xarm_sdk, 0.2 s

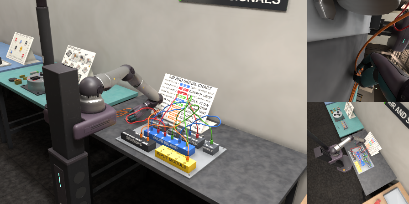R 483 187 811, -33 75 -57, -92 -40 1, 1, tips 14 36 124, 16 60 125, 6 44 66, -10 42 59, -21 40 54. Base. Camera -744 -1133 1726, 68 61 -40, 68 -74 2
arm.set_servo_cartesian([483.3, 186.8, 811.4, 179.3, 55.0, -67.1])
arm.set_gripper_position(11)
arm.move_thumb(13.8, 35.8, 124.1)
arm.move_index(15.6, 60.4, 125.5)
arm.move_middle(6.1, 43.9, 66.4)
arm.move_ring(-10.0, 42.0, 59.1)
arm.move_little(-21.3, 40.3, 53.5)
base.move(0.0, 0.0, 0.0)

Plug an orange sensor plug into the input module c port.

arm.set_servo_cartesian([483.5, 187.1, 820.5, 179.3, 54.9, -67.0])
arm.set_gripper_position(3)
arm.move_thumb(16.9, 47.9, 121.1)
arm.move_index(17.6, 48.4, 121.5)
arm.move_middle(6.0, 43.9, 66.2)
arm.move_ring(-10.1, 42.2, 59.0)
arm.move_little(-20.7, 40.4, 53.5)
